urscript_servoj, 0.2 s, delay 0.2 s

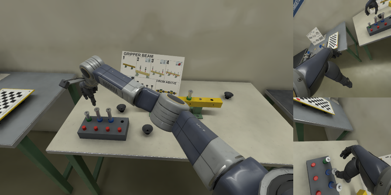R joints -10 84 -60 33 51 -66 16, 690 85 187, -1 0 -100, 92 40 -1, 52, tips 15 13 124, 23 80 125, 7 80 126, -10 40 66, -21 39 59. L joints 99 84 -39 103 94 -104 3, 327 455 350, 0 0 -100, -100 0 0, 96, tips 15 12 123, 21 -106 124, 4 -106 125, -13 -107 122, -28 -104 102. Torso joints 573. Base. Head -17 39. Camera 116 -22 625, 74 -23 -63, -29 -96 0
servoj([-0.1797, 1.4653, -1.0385, 0.5790, 0.8895, -1.1472, 0.2879]) # right
rq_move(117) # right
set_thumb([0.015, 0.013, 0.124]) # right
set_index([0.023, 0.080, 0.125]) # right
set_middle([0.007, 0.080, 0.126]) # right
set_ring([-0.010, 0.040, 0.066]) # right
set_little([-0.021, 0.039, 0.059]) # right
servoj([1.7211, 1.4659, -0.6751, 1.7925, 1.6350, -1.8217, 0.0477]) # left
rq_move(0) # left
set_thumb([0.015, 0.012, 0.123]) # left
set_index([0.021, -0.106, 0.124]) # left
set_middle([0.004, -0.106, 0.125]) # left
set_ring([-0.013, -0.107, 0.122]) # left
set_little([-0.028, -0.104, 0.102]) # left
set_torso([0.573])
set_base([0.000, 0.000, 0.0000])
set_head([-0.2951, 0.6818])

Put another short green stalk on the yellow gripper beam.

servoj([-0.3256, 1.4479, -1.0290, 0.3702, 0.8682, -1.0125, 0.2548]) # right
rq_move(118) # right
set_ring([-0.010, 0.041, 0.066]) # right
servoj([1.7202, 1.4671, -0.6747, 1.7947, 1.6361, -1.8218, 0.0513]) # left
set_base([0.000, 0.000, -0.0001])
set_head([-0.2934, 0.6818])
